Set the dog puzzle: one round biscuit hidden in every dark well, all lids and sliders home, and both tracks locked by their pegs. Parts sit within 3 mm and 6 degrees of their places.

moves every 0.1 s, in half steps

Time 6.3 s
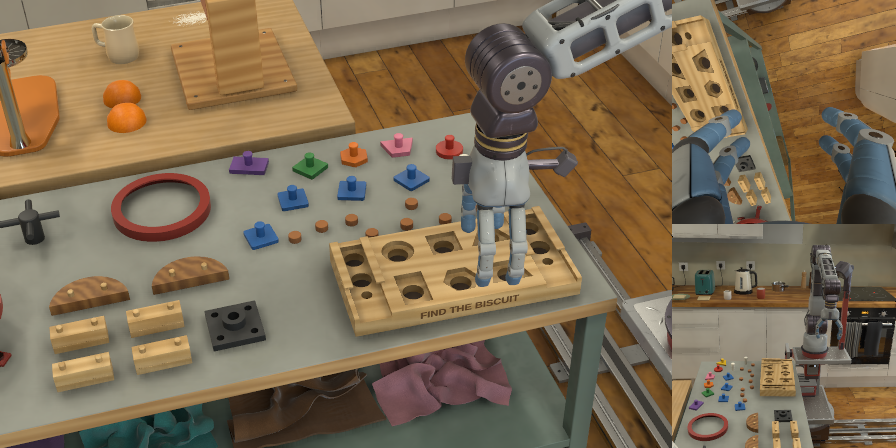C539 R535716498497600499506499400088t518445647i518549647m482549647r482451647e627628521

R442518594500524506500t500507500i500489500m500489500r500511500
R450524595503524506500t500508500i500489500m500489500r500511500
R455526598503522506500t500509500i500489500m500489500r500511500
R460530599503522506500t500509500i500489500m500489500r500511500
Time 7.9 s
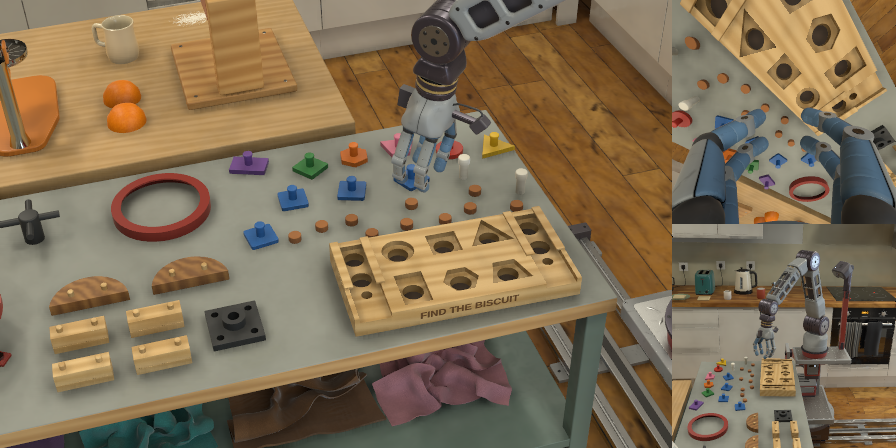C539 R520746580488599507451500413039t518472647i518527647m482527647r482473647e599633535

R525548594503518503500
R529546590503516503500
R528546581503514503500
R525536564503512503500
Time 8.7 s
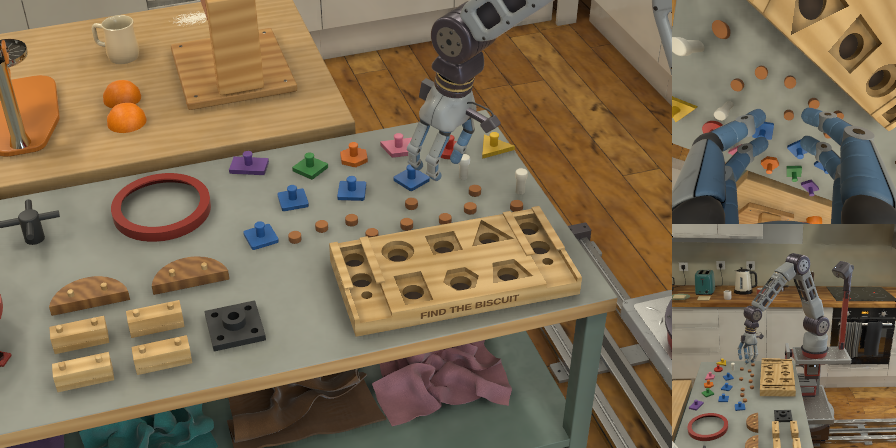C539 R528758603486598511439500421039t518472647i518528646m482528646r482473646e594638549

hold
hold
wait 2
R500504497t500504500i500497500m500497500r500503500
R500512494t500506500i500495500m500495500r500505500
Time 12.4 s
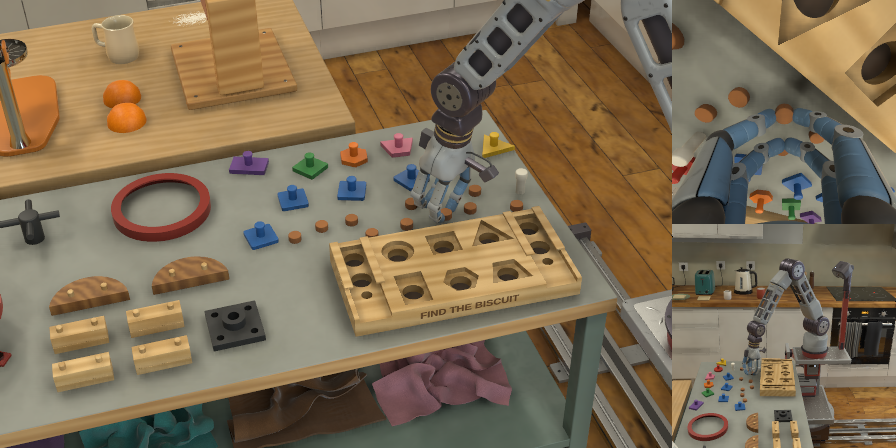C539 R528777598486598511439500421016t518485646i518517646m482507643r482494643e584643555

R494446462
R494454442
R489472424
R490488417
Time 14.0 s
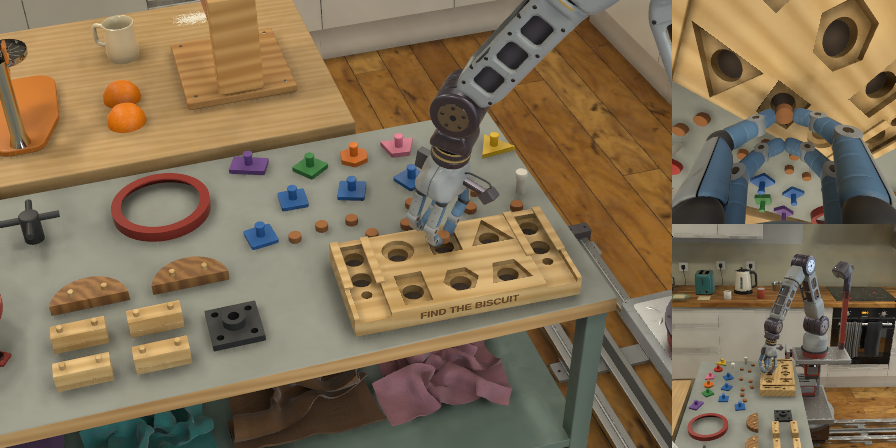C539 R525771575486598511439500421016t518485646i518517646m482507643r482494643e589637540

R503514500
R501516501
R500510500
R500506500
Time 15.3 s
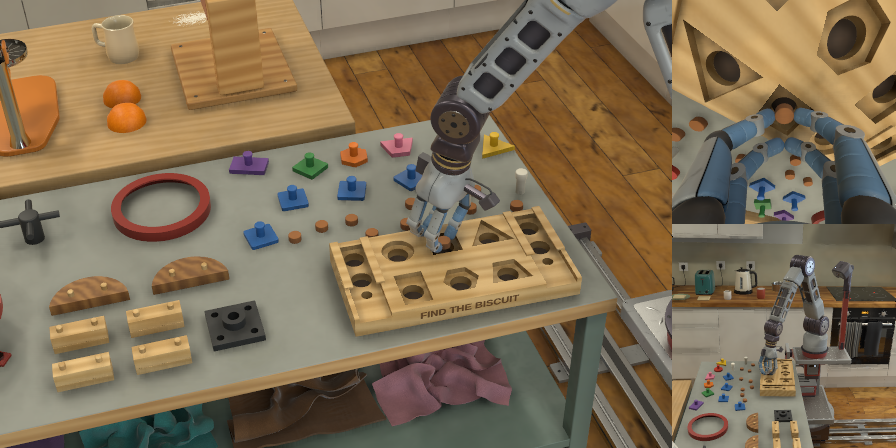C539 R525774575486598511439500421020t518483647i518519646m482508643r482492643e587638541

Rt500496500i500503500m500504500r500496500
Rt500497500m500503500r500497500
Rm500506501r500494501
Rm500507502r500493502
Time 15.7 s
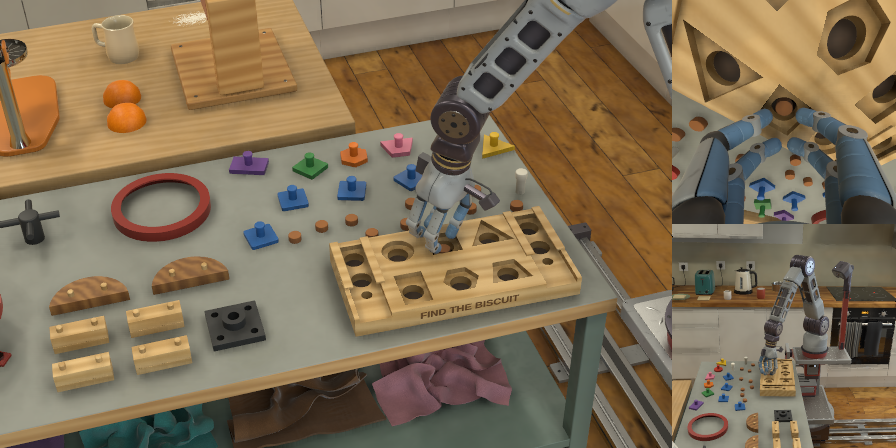C539 R525774575486598511439500421026t518480646i518521646m482512643r482488643e587638541

Ri500499500m500507503r500493503
Rm500505502r500495502
Rm500503501r500497501
hold
Rm500502500r500498500
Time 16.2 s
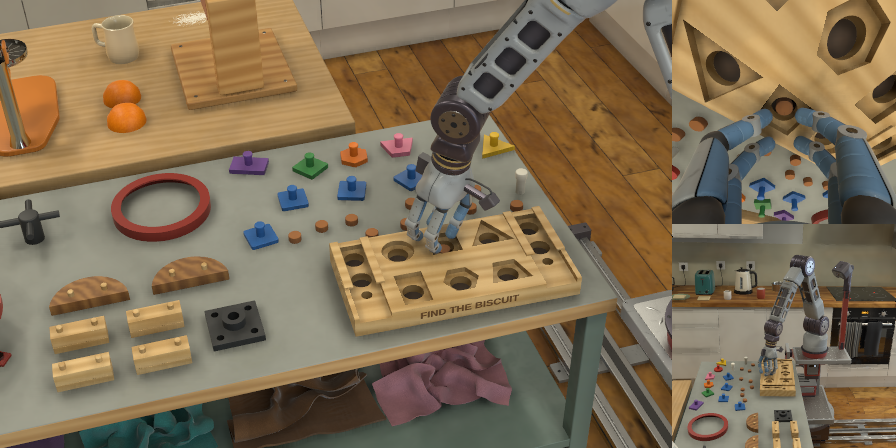C539 R525774575486598511439500421025t518480646i518520646m482519646r482481646e587638541

R500494500t500496500i500503500m500505500r500495500
R499486501t500493500i500507500m500508500r500492500
R495478512
R485478527
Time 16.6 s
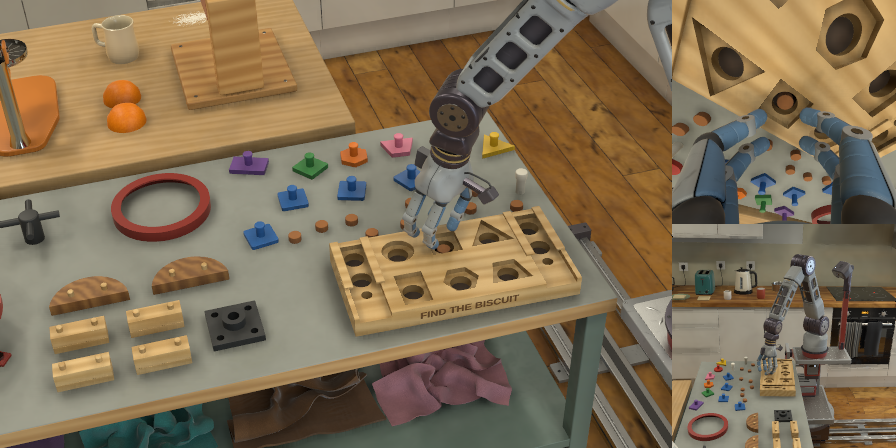C539 R525771576486598511439500421037t518473646i518526646m482526646r482474646e589637540

R472484548
R457494569
R452502581
R453508579
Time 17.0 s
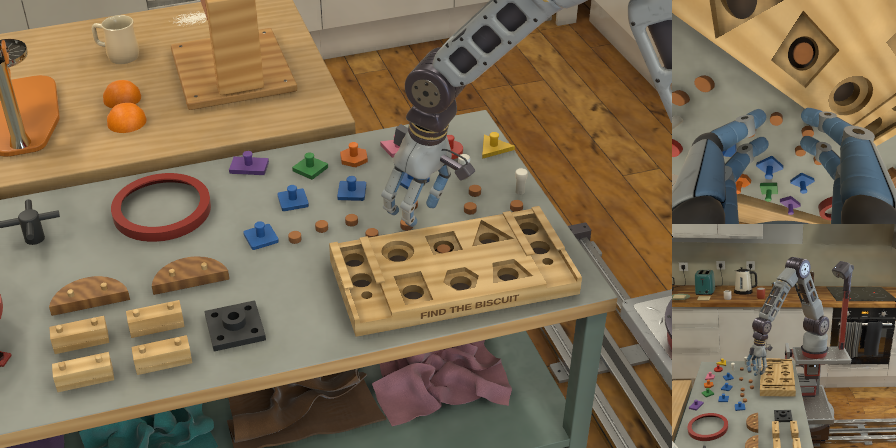C539 R516770590487599511439500421038t518473646i518527646m482527646r482473646e584641547

R462518561
R476534538
R488538519
R496530507
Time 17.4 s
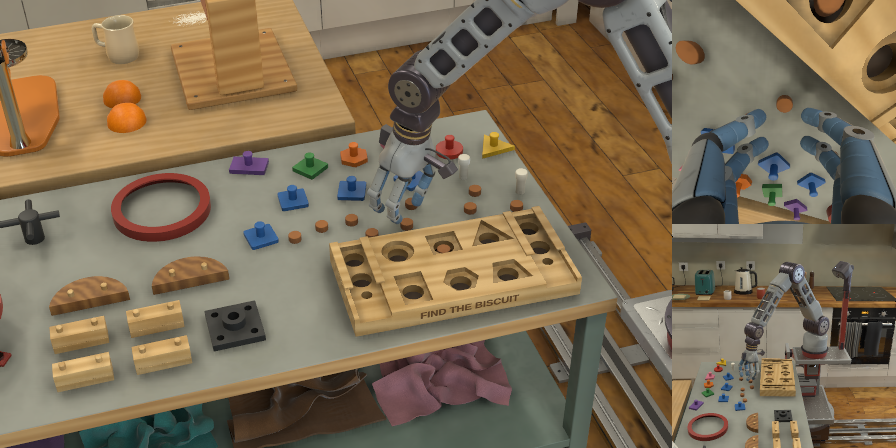C539 R512776597487599511439500421038t518473646i518527646m482527646r482473646e577647554

R500514500
R501506499
hold
hold
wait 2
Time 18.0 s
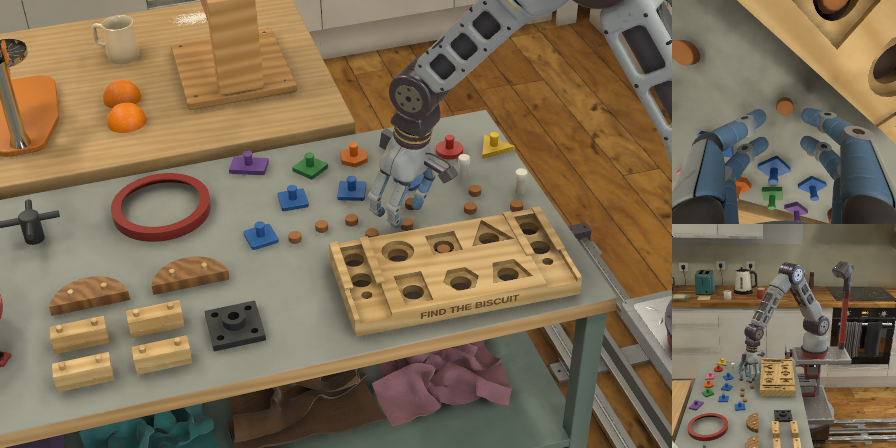C539 R512777597486598511439500421038t518473646i518527646m482527646r482473646e576647554

R500510500t500503500i500497500m500497500r500502500
R501522499t500507500i500493500m500494500r500506500
R500526497t500510500i500490500m500491500r500509500
R499518499t500510500i500489500m500489500r500511500
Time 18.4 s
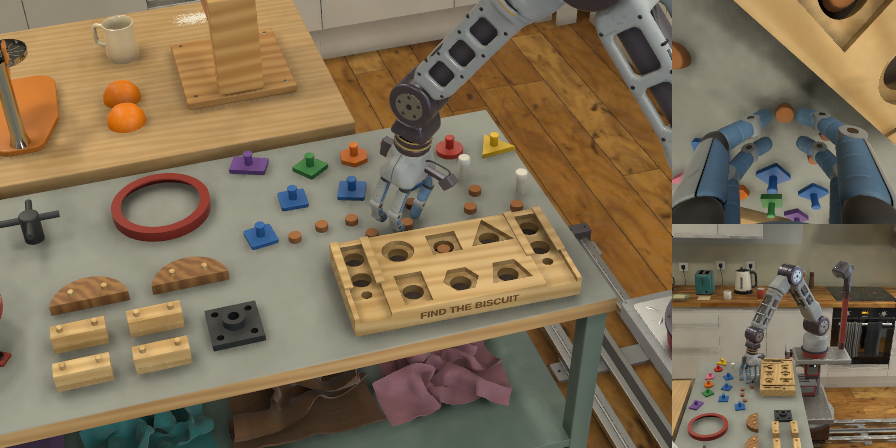C539 R512781597486598511439500421023t518481646i518520647m482521646r482479646e574649555

R500510500t500505500i500495500m500490500r500510500
Rm500496500r500504500
hold
Rt500504499i500493498m500497499r500503499
Rt500508497i500488496m500491497r500508497
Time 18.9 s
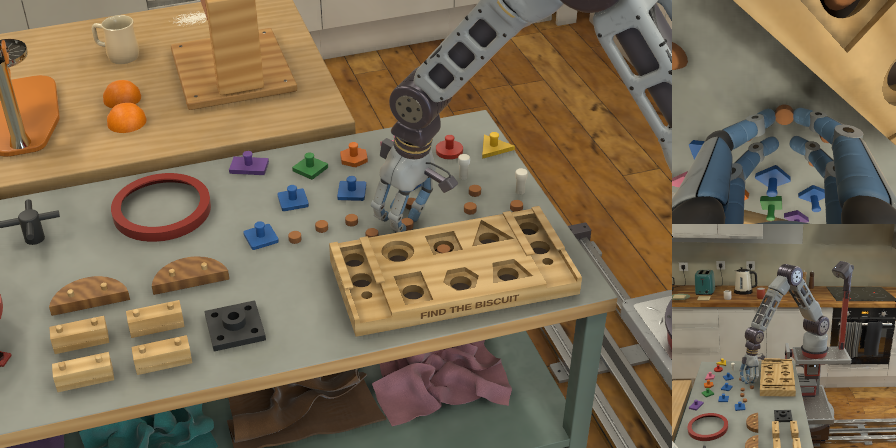C539 R512782597486598511439500421017t518484647i518518647m482513646r482487646e574649556

Rt500510496i500485494m500488495r500511495
R500500500m500491496
R500492500t500510497i500485495r500505498
R498480496
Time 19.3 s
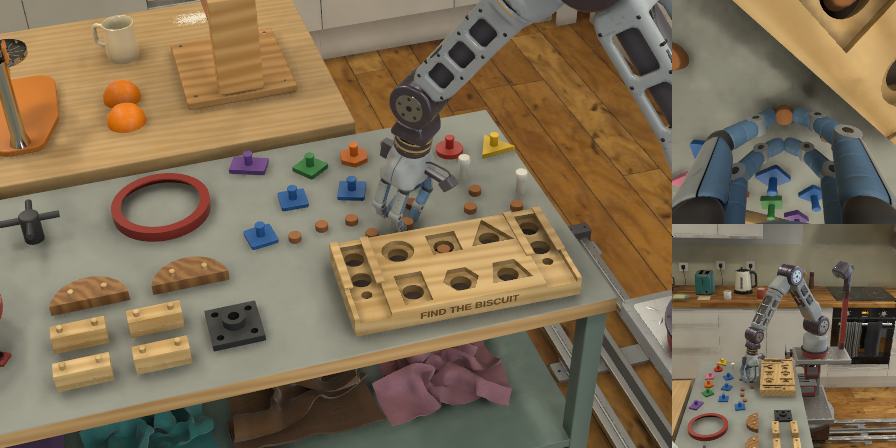C539 R512781597486598511439500421016t518485647i518517646m482506643r482493643e574649555

R499458480500498500500
R500442462500496500500
R499444434500494500500
R500462409500490500500
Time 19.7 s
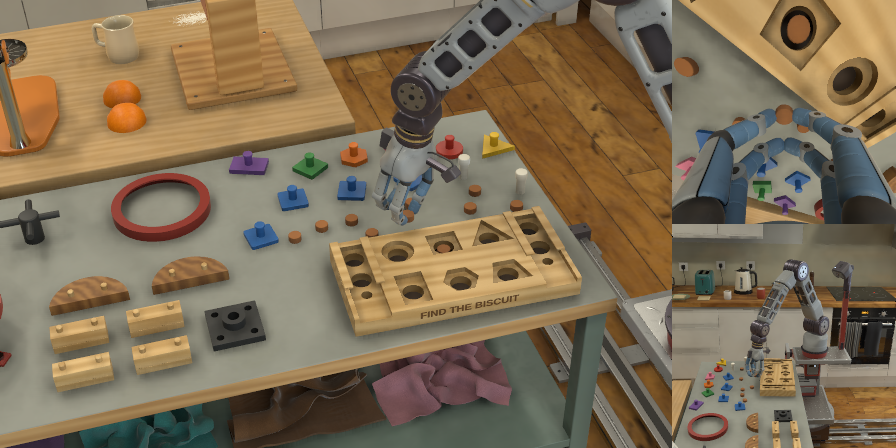C539 R512771587486598511441500419016t518485647i518517647m482506643r482493643e579643548

R499482392500488500500
R500494385499488499500
R497500383499488499500
R500500385499488501500
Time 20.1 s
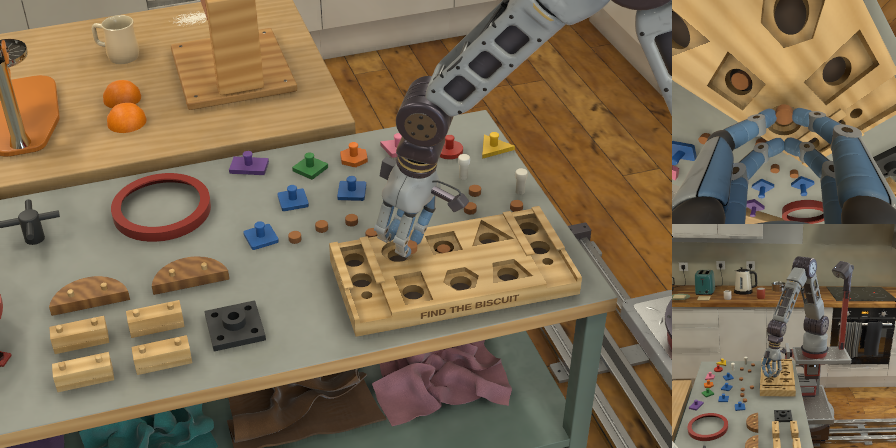C539 R512769564485598510448501414016t518485647i518517647m482506643r482493643e583639537

R499500398499490501500
R499502417497492500500
R498506446499494499500
R500510470
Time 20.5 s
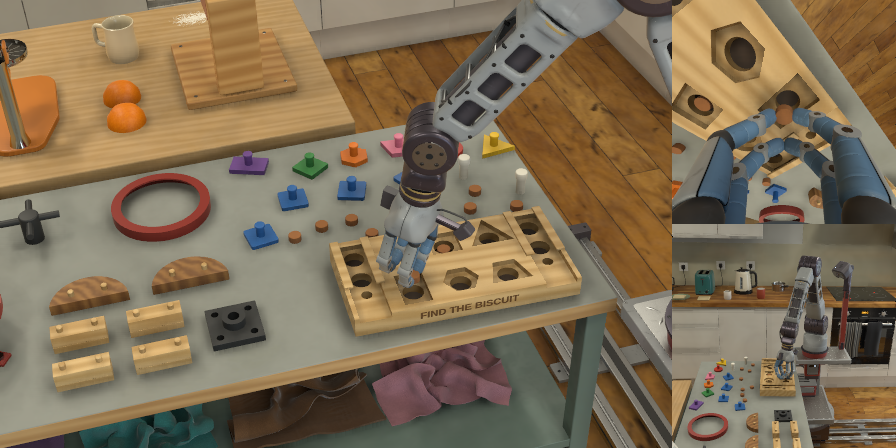C539 R512770549485598509453500412016t518485647i518517647m482506643r482493643e584638530

hold
R500506497
hold
R500502500
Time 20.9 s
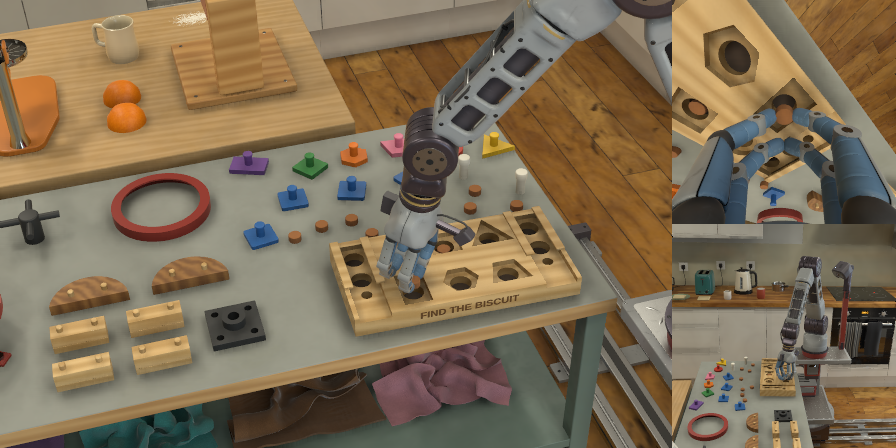C539 R512771548485598508453500412016t518485647i518517647m482506643r482493643e583638530

hold
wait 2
R500508500
R500514500
R500516500
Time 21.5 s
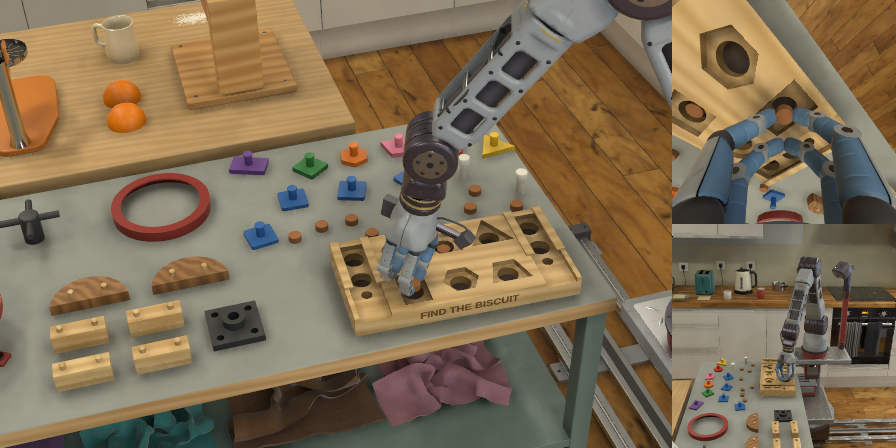C539 R512773548485599508453500412016t518485647i518517647m482506643r482493643e582639530

R500510500
hold
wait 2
Rt500505498i500493498m500498499r500502499
Rt500499500i500499500m500499500r500501500
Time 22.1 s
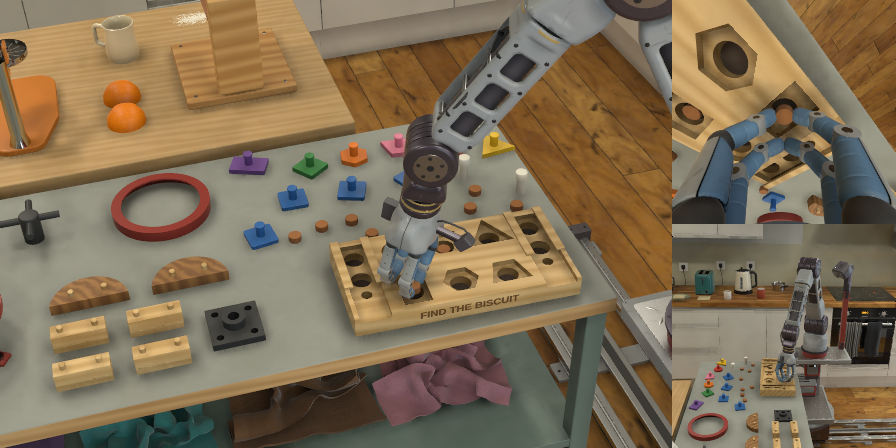C539 R512774548485598508453500412016t518485647i518517647m482506643r482493643e581639530

Ri500501500m500501500r500499500
hold
Rt500500499i500501500m500501500r500499500
Rt500499500m500502500r500498500
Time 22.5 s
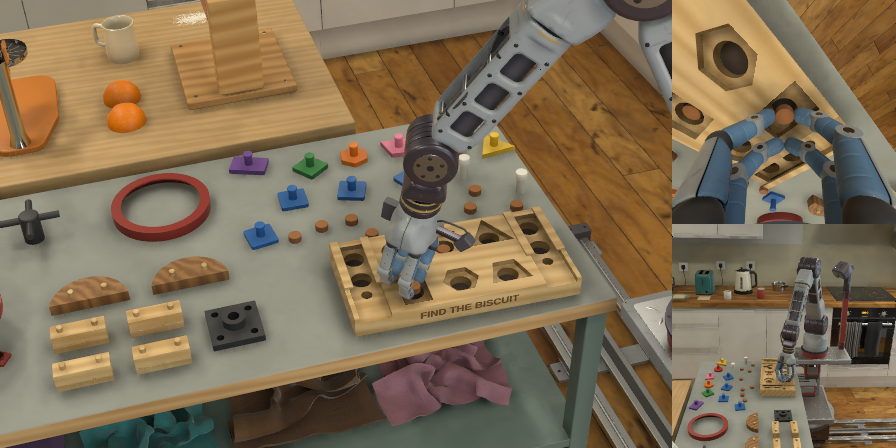C539 R512774548485598508453500412020t518483647i518519647m482508643r482492643e581639530

Rt500495499i500504499m500505500r500495500
Rt500496500m500509502r500492502
Ri500503500m500509503r500491503
Ri500500501m500508502
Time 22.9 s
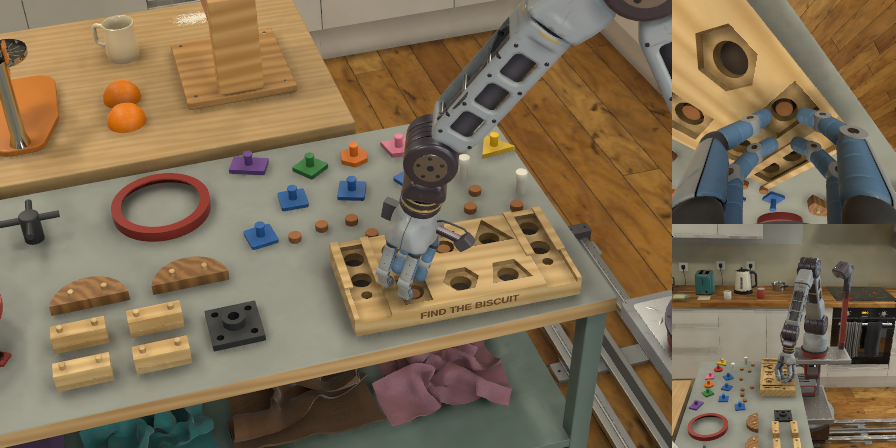C539 R512774548485598508453500412027t518479647i518522647m482516646r482484645e581639530

Ri500499500m500505501r500495501
Ri500498500m500503501r500497501
hold
Rt500501500
hold
R500496500t500497500i500504500m500504500r500496500
R499486501t500493500i500507500m500507500r500493500
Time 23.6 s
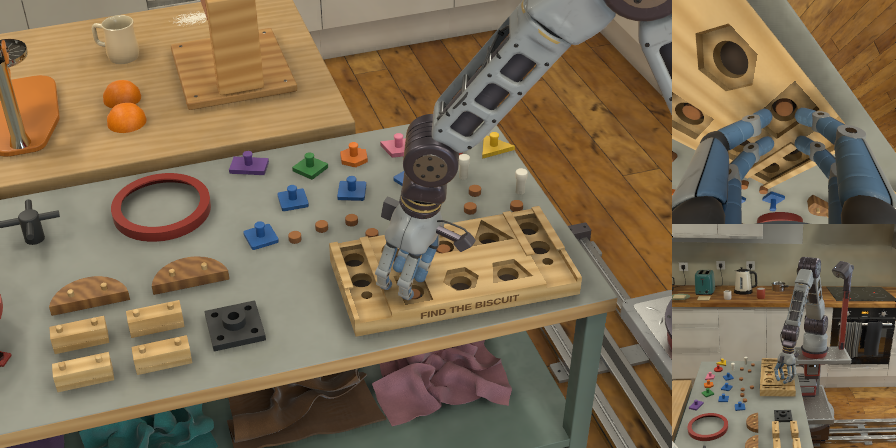C539 R512773548485599508453500412026t518479647i518521647m482521647r482479647e581639530

R496476510500502500500
R491472524500506500500
R482478546500512500500
R470488570500520500500
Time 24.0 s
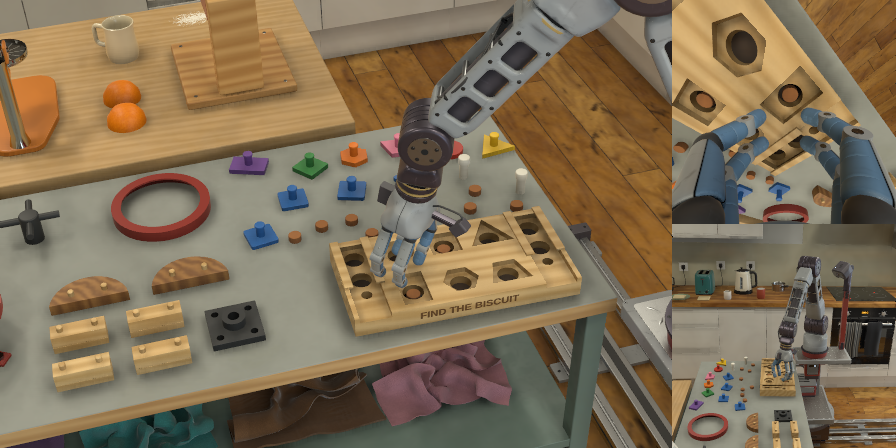C539 R510768553485598509449500414038t518473647i518527647m482527647r482473647e583638532

R463498589500526500500
R458500601500528500500
R457502605500528500500
R458502606500530500500
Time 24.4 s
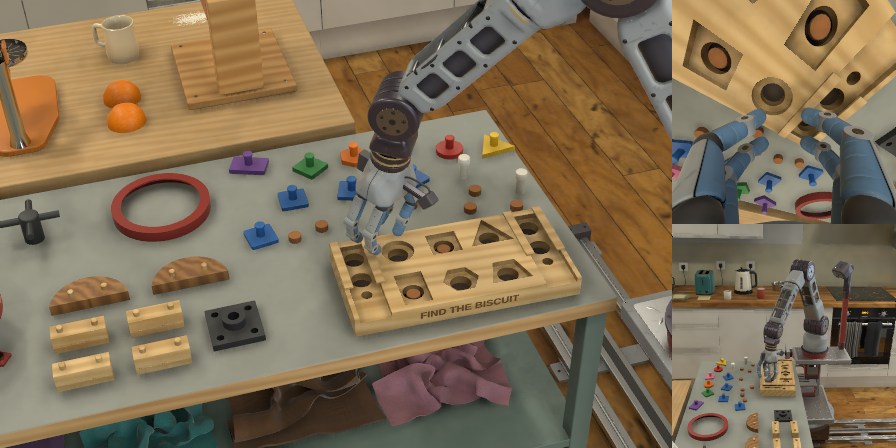C539 R502768572487599511434500425039t518473647i518527647m482527647r482473647e576643540

R460500605501530501500
R458500603501530501500
R461504595501526501500
R467514582501522499500
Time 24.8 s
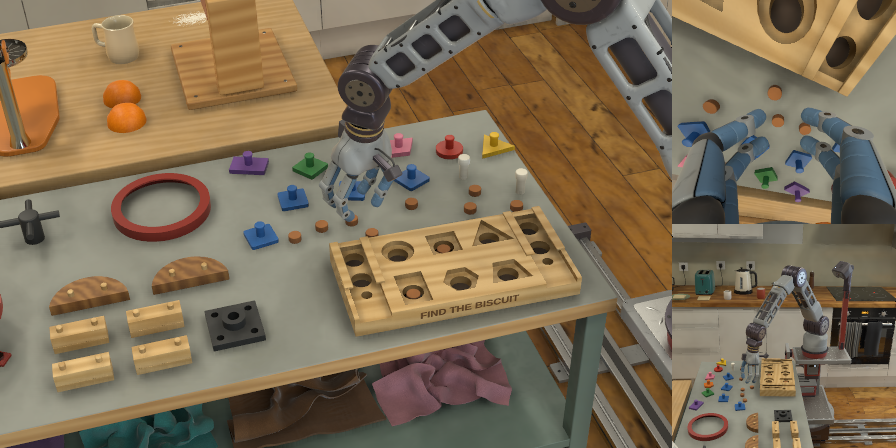C539 R493769593489599513420499440039t518473647i518527647m482527647r482473647e568651550

R477526560503516500500
R486540536501510501500
R493540516
R497530506500502500500
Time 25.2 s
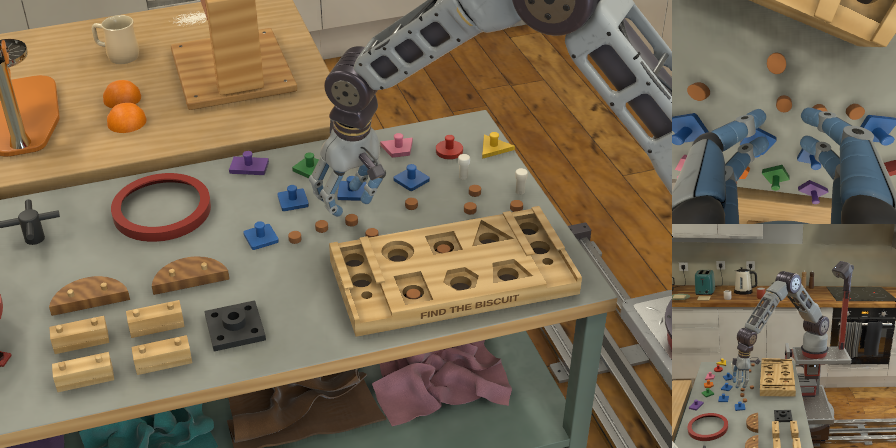C539 R490776602491599514416500446039t518473647i518527647m482527647r482473647e563657556

R499516501
hold
hold
R501500499
hold
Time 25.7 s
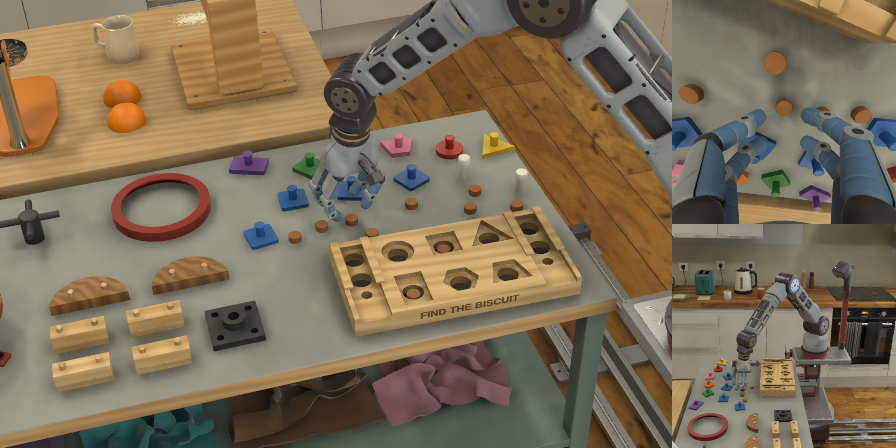C539 R490778602491599515415500447039t518473647i518527647m482527647r482473647e562658557

hold
hold
R500510500t500504500i500496500m500496500r500504500
R500520500t500507500i500493500m500493500r500507500
R500524500t500510500i500490500m500490500r500510500
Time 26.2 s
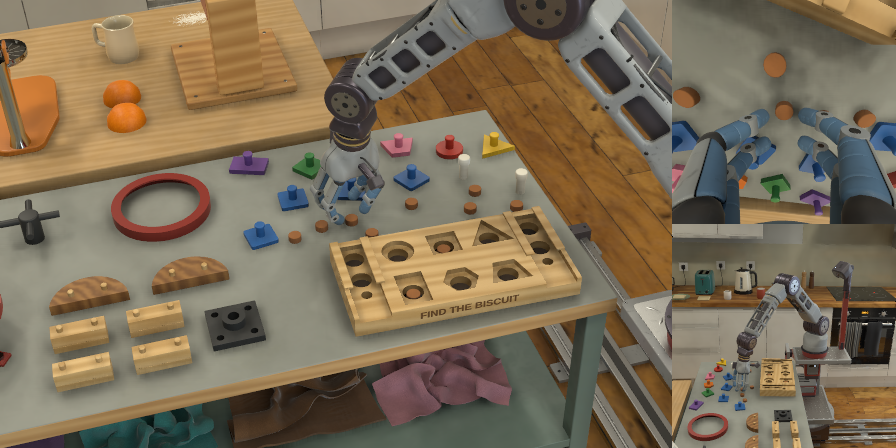C539 R490780602491599514415500447029t518478647i518523647m482523647r482477647e561659557

R500518500t500510500i500489500m500489500r500511500
R500510500t500503499i500496499m500496499r500504499
Rt500506498i500491497m500491497r500509497
Rt500509496i500487494m500488495r500512495
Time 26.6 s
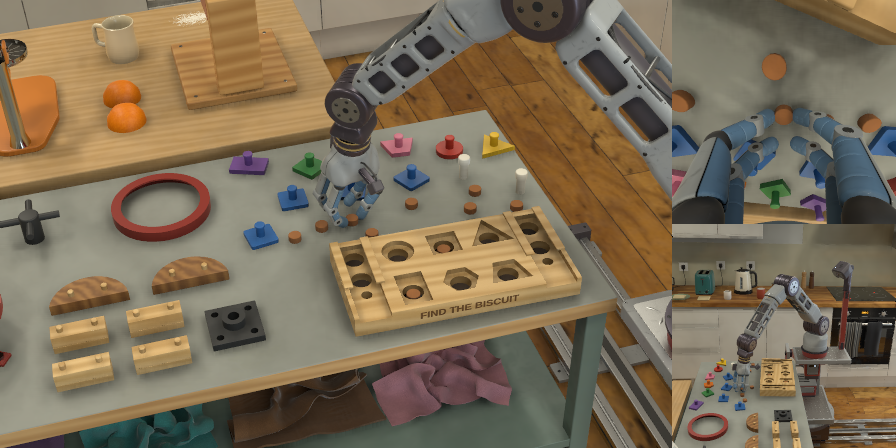C539 R490782602491599514415500447017t518484646i518517646m482513645r482487645e560660557

Ri500487495
Rt500509497i500487495r500507497
Ri500487496
Rr500503499
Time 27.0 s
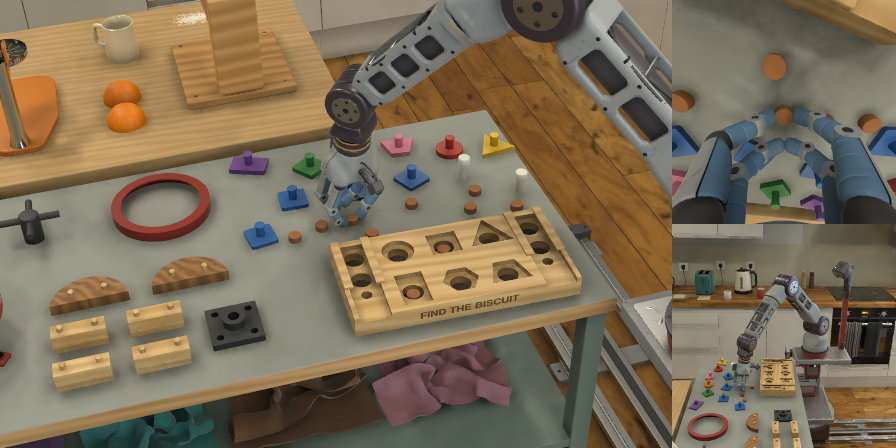C539 R490782602491599514415500447016t518485646i518516646m482507643r482494643e560660557

R500494500
R503482497
R511462488500502500500
R520446475500506500500
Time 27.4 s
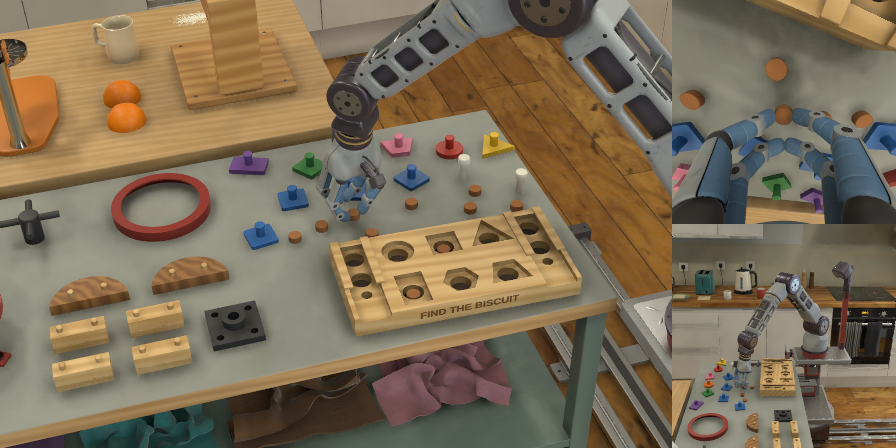C539 R491777600491599515415500448016t518484646i518516646m482507643r482493643e562658556

R537446458500510500500
R552458442500512500500
R564476428500514500500
R569490423500516500500
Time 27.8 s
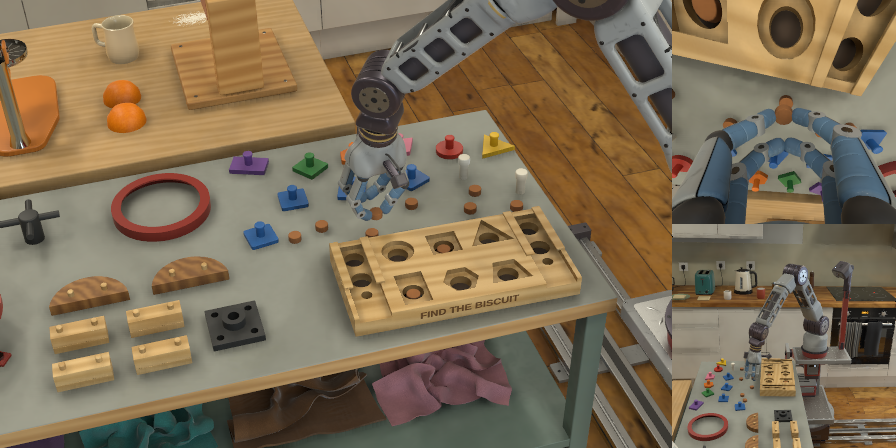C539 R502769588492598516410500456016t518484646i518516646m482507643r482493643e572648548

R572498420499516499500
R572500420499516499500
R571500418499518499500
R572500420499518499500
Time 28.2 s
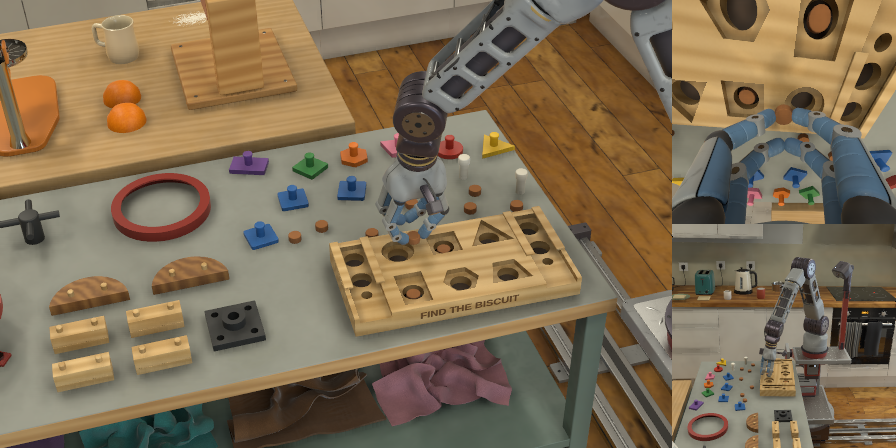C539 R517769572494598516406500467016t518484646i518516646m482507643r482493643e582640539

R571500421500516500500
R568500424500516500500
R557502433499514499500
R545504449499510499500
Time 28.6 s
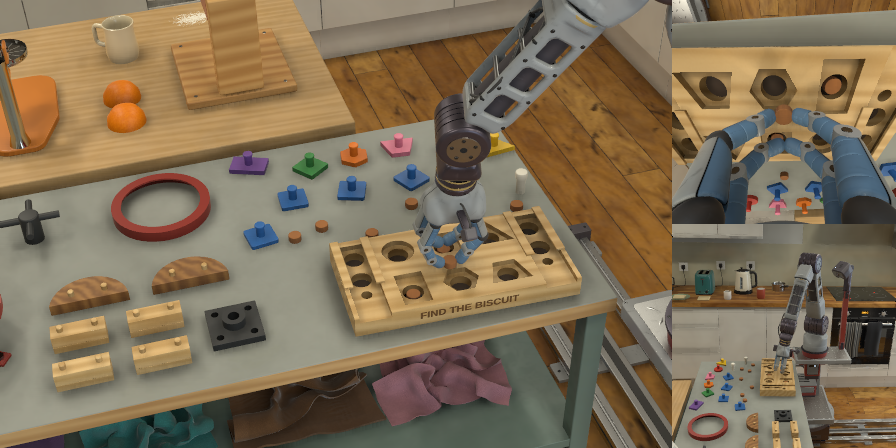C539 R529769559495598517403499476016t518484646i518516646m482507643r482493643e591635531

R530508468499506499500
R515508484499504499500
R504508496
R501504499
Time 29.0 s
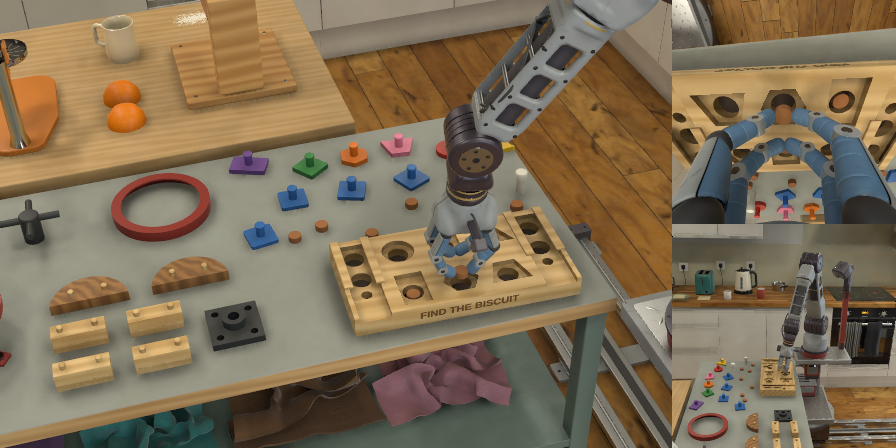C539 R533771554496598517402500479016t518484646i518516646m482507643r482493643e593634529

hold
hold
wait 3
R500508500
R500516500
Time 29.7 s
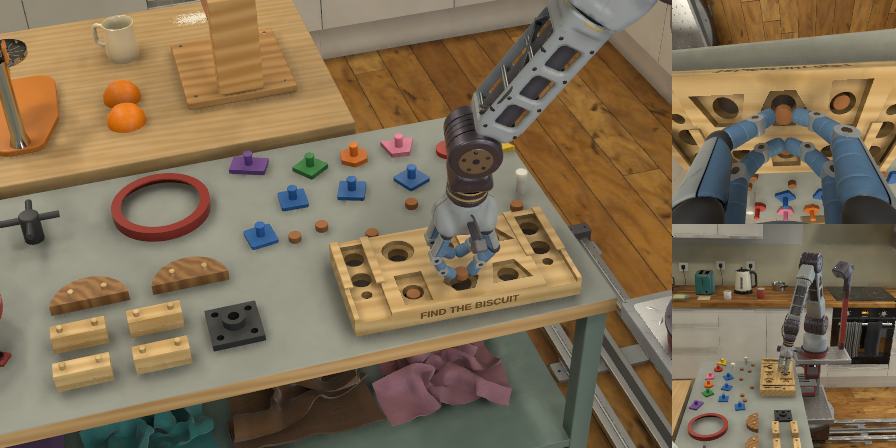C539 R533772554496599517402500479016t518484646i518516646m482507643r482493643e592634529

R500516500
R500510500
R500506500
hold
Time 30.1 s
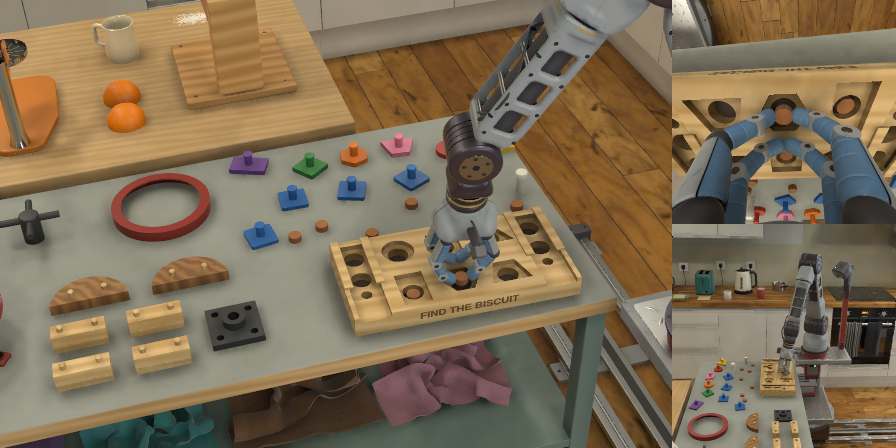C539 R533774554497599517402500479016t518484646i518516646m482507643r482493643e590635530

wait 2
Rt500505499i500493498m500498500r500502500
Rt500499500i500499500m500499500r500501500
Ri500501500m500501500r500499500
hold
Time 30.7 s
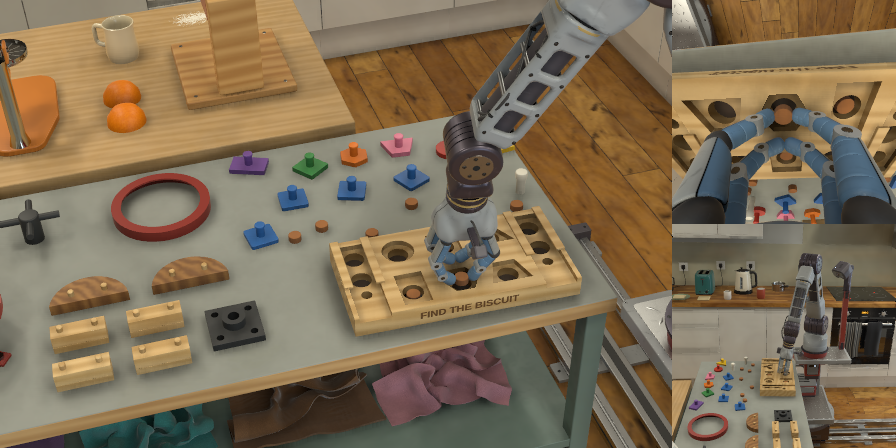C539 R533774554496599517402500479019t518483647i518517647m482507643r482493644e590635530

Rt500500499i500501500m500501500r500499500
Rt500499500i500501500m500502500r500498500
Rt500497500i500503500m500503500r500497500
Rm500503500r500497500
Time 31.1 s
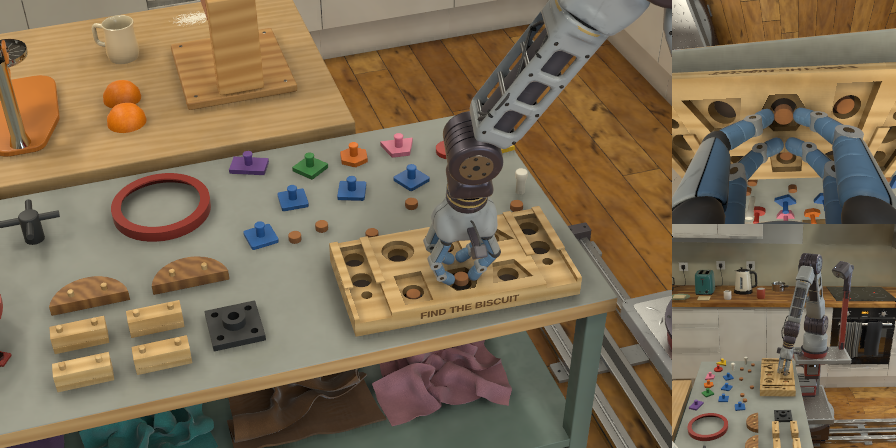C539 R533774554496599517402500479021t518481646i518519647m482509643r482491643e590635530

Ri500501500m500506501r500494501
Rm500506502r500494502
hold
hold
